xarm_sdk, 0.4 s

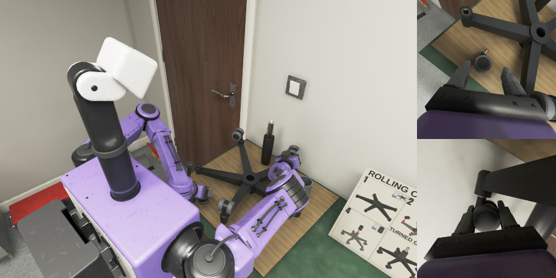R 802 -95 129, 97 18 -18, -25 86 -44, 49. L 364 82 109, 61 19 -77, 38 -92 7, 70. Base. Camera -94 -414 904, 57 55 -62, 68 -74 -3
right.set_servo_cartesian([801.6, -94.8, 129.1, -112.4, 61.7, -99.1])
right.set_gripper_position(447)
left.set_servo_cartesian([364.0, 82.4, 109.4, 174.5, -39.4, 26.0])
left.set_gripper_position(631)
base.move(0.0, 0.0, 0.0)

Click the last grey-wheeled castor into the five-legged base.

right.set_servo_cartesian([800.3, -93.7, 129.4, -112.9, 62.6, -100.3])
right.set_gripper_position(359)
left.set_servo_cartesian([364.5, 88.4, 86.2, 179.3, -44.0, 19.3])
